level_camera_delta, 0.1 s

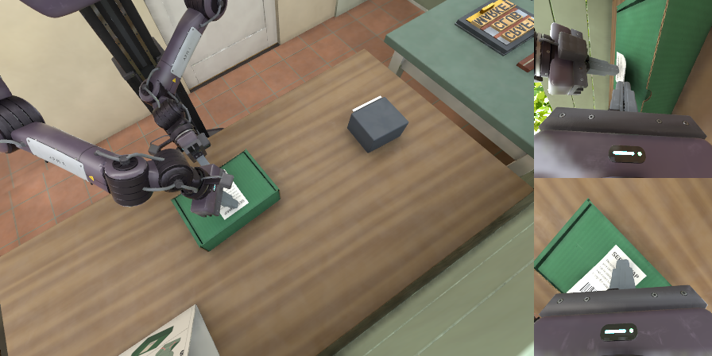R -150 641 221, 38 93 -3, -7 0 -100, 0. L -204 634 296, 56 34 -76, -20 94 28, 0. Base. Camera 732, -9 91 41, 100 9 0

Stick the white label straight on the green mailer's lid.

R500504500500500500501 L500500500500500500514 B500500500
